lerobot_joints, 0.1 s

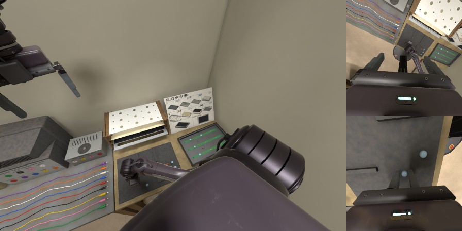R joints 5 1 -30 78 -20 -80 -18, 406 -28 12, 0 0 -100, -93 38 0, 24. L joints 148 -6 -134 68 -77 71 147, 512 25 604, 0 0 -100, 0 -100 0, 110. Torso joints 922. Base. Head -43 47. Camera 114 -55 806, 50 -46 -73, -68 -73 0
{"right_j1.pos": 4.8, "right_j2.pos": 1.2, "right_j3.pos": -30.4, "right_j4.pos": 77.5, "right_j5.pos": -20.0, "right_j6.pos": -80.4, "right_j7.pos": -17.9, "right_grip.pos": 22, "left_j1.pos": 148.2, "left_j2.pos": -5.6, "left_j3.pos": -134.2, "left_j4.pos": 67.8, "left_j5.pos": -76.8, "left_j6.pos": 70.6, "left_j7.pos": 146.9, "left_grip.pos": 100, "t1.pos": 921.6, "forward.pos": 0.0, "left.pos": 0.0, "turn_left.pos": 0.0, "pan.pos": -42.8, "tilt.pos": 47.0}

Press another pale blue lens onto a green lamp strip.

{"right_j1.pos": 4.9, "right_j2.pos": 1.0, "right_j3.pos": -30.4, "right_j4.pos": 77.4, "right_j5.pos": -20.0, "right_j6.pos": -80.5, "right_j7.pos": -18.0, "right_grip.pos": 0, "left_j1.pos": 148.2, "left_j2.pos": -5.6, "left_j3.pos": -134.2, "left_j4.pos": 67.8, "left_j5.pos": -76.8, "left_j6.pos": 70.7, "left_j7.pos": 146.8, "left_grip.pos": 100, "t1.pos": 921.6, "forward.pos": -0.1, "left.pos": 0.1, "turn_left.pos": 0.0, "pan.pos": -42.8, "tilt.pos": 47.0}
